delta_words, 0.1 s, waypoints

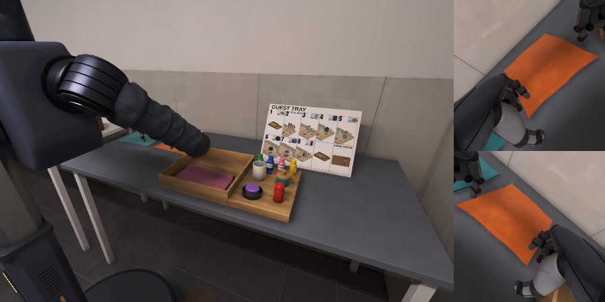R -274 443 1027, -8 100 5, 29 -2 96, 41, tips 15 8 124, 15 85 125, 6 43 74, -10 40 66, -21 39 60. L -432 444 1113, 8 100 -4, -65 2 -76, 41, tips 15 -8 124, 15 -86 126, 7 -44 74, -10 -40 66, -21 -39 59. Base. Camera 534, -1 43 90, 100 2 0

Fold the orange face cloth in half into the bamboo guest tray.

R right 2 down 3 away 3 tipaway 0 close 1t500500500i500501500m500500500r500501500l500500500 L right 2 down 3 away 3 tipaway 0 open 1t500500500i500500500m500500500r500500500l499500500 B523500500
